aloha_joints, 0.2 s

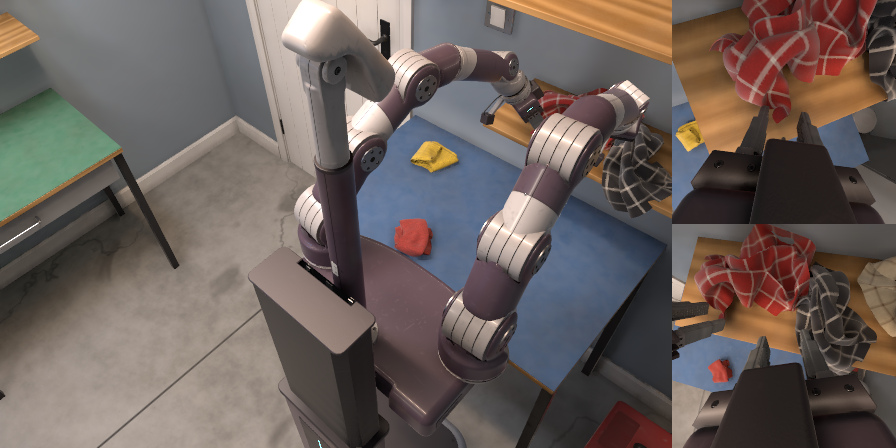R joints -3 27 2 85 19 34 -32, 620 -118 1204, 53 21 -82, 37 -93 0, 45. L joints -9 34 10 73 22 33 -37, 641 52 1141, 46 -28 -84, -51 -86 1, 42. Torso joints 782. Base. Camera -405 -420 2066, 41 51 -76, 70 -70 -9
[-0.155, 0.596, 0.176, 1.282, 0.385, 0.581, -0.645, 0.45, -0.055, 0.469, 0.035, 1.491, 0.337, 0.589, -0.550, 0.48, 0.782, 0.000, 0.000, 0.000]

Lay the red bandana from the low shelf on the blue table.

[-0.155, 0.599, 0.176, 1.279, 0.386, 0.580, -0.646, 0.45, -0.054, 0.468, 0.036, 1.493, 0.339, 0.585, -0.552, 0.48, 0.782, 0.000, 0.000, 0.000]
